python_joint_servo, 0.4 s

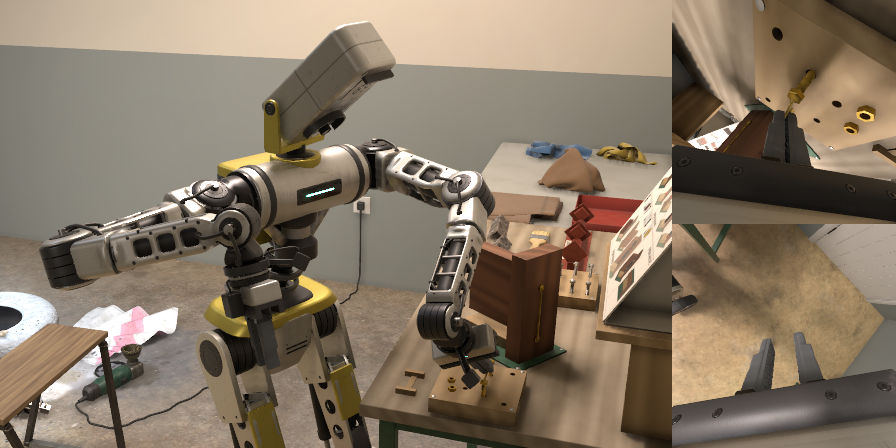R joints 66 85 -49 123 86 -91 141, 385 -360 1053, 30 -1 -95, 93 -23 30, 24. L joints 93 -6 -126 66 93 -101 16, 458 102 890, -1 72 -70, -81 -42 -42, 2. Torso joints 426. Base. Camera 1273 -1057 1667, -68 65 -33, 69 72 0
right.servo_j([1.150, 1.482, -0.860, 2.154, 1.508, -1.592, 2.455])
right.gripper.move(0.024)
left.servo_j([1.616, -0.112, -2.201, 1.158, 1.619, -1.771, 0.278])
left.gripper.move(0.002)
torso.move(0.426)
base.move(0.000, 0.000, 0.000)

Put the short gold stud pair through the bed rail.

right.servo_j([1.150, 1.483, -0.860, 2.155, 1.508, -1.592, 2.456])
left.servo_j([1.701, -0.058, -2.147, 1.259, 1.645, -1.811, 0.293])
left.gripper.move(0.000)
